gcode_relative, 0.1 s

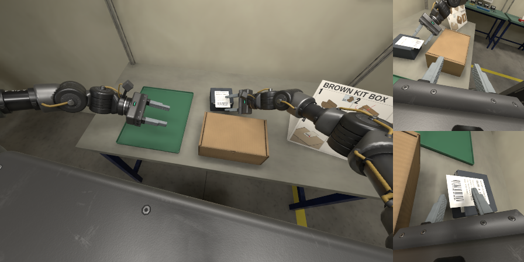R 675 -13 91, 25 79 -57, 79 18 59, 54. L 427 209 239, 18 -92 -34, -98 -19 0, 61. Base. Head 14 59. Camera 117 16 699, 51 12 -85, 23 -97 0

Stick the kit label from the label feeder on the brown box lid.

T1 G91 G1 X2.6 Y2.7 Z-3.2
